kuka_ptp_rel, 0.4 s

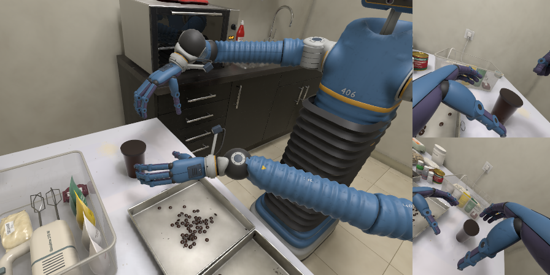R joints 84 49 -66 102 -126 69 -128, 857 -245 224, 16 14 -98, 99 2 17, 111, tips 15 -22 141, 23 105 142, 6 105 142, -11 106 138. L joints 75 24 -78 86 10 -27 132, 924 -141 128, 28 -89 -37, -96 -23 -15, 116, tips 15 27 139, 23 -111 142, 6 -110 142, -11 -112 137. Torso joints 268. Camera 1140 317 570, -53 -63 -57, -80 59 10

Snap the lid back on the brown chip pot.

END
